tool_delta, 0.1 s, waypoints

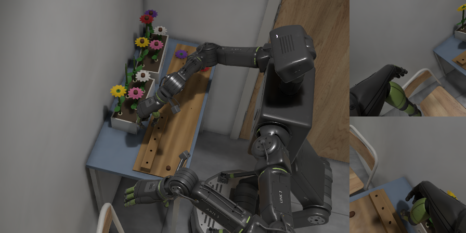R -39 1326 959, 0 100 -6, -97 -1 -25, 13, tips 16 26 123, 16 65 125, 6 43 73, -10 40 66, -22 39 59. L -21 1183 567, 0 100 0, 97 0 -25, 96, tips 15 12 123, 21 -106 124, 4 -106 125, -13 -107 122, -28 -104 102. Base. Camera 2254, 4 80 60, 100 -5 0

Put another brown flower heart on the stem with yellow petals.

R561462565500495501504t499498501i499504501m500500501r500500501l500500501 L500500500500500500500 B500500500
